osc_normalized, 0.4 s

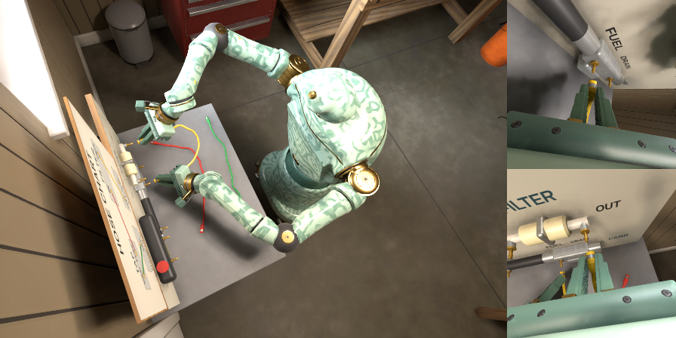R 726 -183 201, 67 0 -74, 0 -100 0, 12. L 723 -76 78, 68 -56 -48, -1 -65 76, 12. Base. Camera 706 325 1134, -27 -27 -93, -89 43 13

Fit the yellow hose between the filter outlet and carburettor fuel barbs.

[0.017, 0.007, 0.013, 0.000, 0.000, 0.000, 1.00, 0.017, 0.007, -0.005, 0.000, 0.000, 0.000, 0.99, 0.000, 0.000, 0.000]
